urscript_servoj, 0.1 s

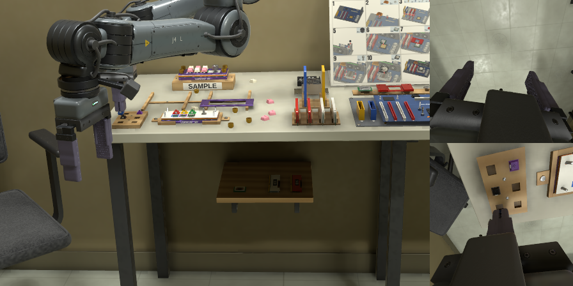R joints 16 -9 -30 63 -4 -81 110, 456 7 57, 0 0 -100, -96 -27 0, 3. L joints 0 2 70 101 5 -103 -75, 166 627 169, 0 0 -100, 0 -100 0, 94. Torso joints 584. Base. Camera -470 1595 616, 36 -87 -35, -93 -37 -5
servoj([0.2767, -0.1503, -0.5250, 1.0964, -0.0754, -1.4063, 1.9135]) # right
rq_move(247) # right
servoj([-0.0086, 0.0369, 1.2177, 1.7599, 0.0917, -1.7927, -1.3072]) # left
rq_move(0) # left
set_torso([0.584])
set_base([0.000, 0.000, 0.0000])

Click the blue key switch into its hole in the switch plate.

servoj([0.1731, -0.0962, -0.5341, 1.2808, -0.0729, -1.4794, 1.9097]) # right
rq_move(255) # right
servoj([-0.0099, 0.0349, 1.2189, 1.7616, 0.0915, -1.7925, -1.3082]) # left
